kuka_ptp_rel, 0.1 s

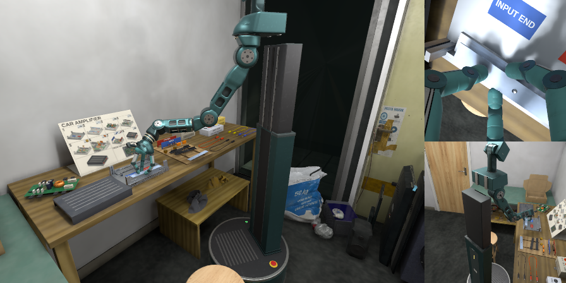R joints 13 25 62 52 -54 117, 615 -17 886, 23 21 -95, -81 -50 -31, 26, tips 0 -18 151, 19 11 152, -19 11 152. Torso joints 792. Base. Camera 551 1041 1422, -26 -90 -35, -96 28 0

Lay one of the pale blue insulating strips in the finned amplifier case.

PTP_REL {A1 0.00, A2 0.03, A3 -0.06, A4 0.02, A5 0.01, A6 -0.03}
GRIP(10.5)
